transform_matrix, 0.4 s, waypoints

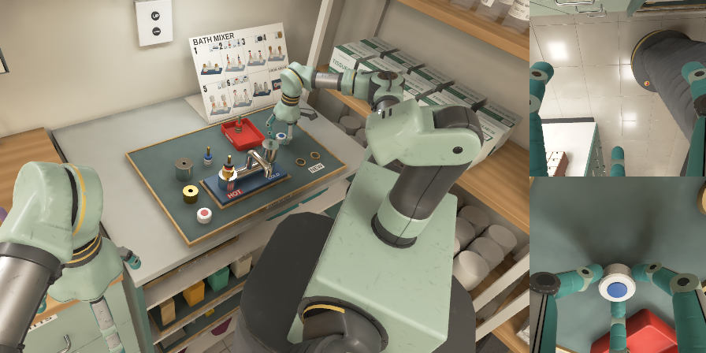R 384 -596 33, 0 0 -100, 31 95 0, 39, tips 0 -27 146, 22 13 146, -25 15 146. L 379 246 271, 0 0 -100, 0 -100 0, 142, tips 0 82 147, 71 -41 147, -71 -41 147. Base. Camera 115 401 818, 21 -69 -69, -90 -42 14
right matrix: -0.949 0.315 -0.005 0.384 0.315 0.949 0.001 -0.596 0.005 0.000 -1.000 0.033; gripper: 0.039; thumb: 0.000 -0.027 0.146; index: 0.022 0.013 0.146; middle: -0.025 0.015 0.146
left matrix: 1.000 0.000 -0.001 0.379 0.000 -1.000 0.001 0.246 -0.001 -0.001 -1.000 0.271; gripper: 0.142; thumb: 0.000 0.082 0.147; index: 0.071 -0.041 0.147; middle: -0.071 -0.041 0.147
base: 0.000 0.000 0.000

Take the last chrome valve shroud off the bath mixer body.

right matrix: -0.891 0.454 0.004 0.374 0.454 0.891 0.002 -0.485 -0.002 0.004 -1.000 0.160; gripper: 0.071; thumb: 0.000 -0.044 0.147; index: 0.038 0.022 0.146; middle: -0.038 0.022 0.147
left matrix: 1.000 0.000 0.000 0.379 0.000 -1.000 0.000 0.246 0.000 0.000 -1.000 0.271
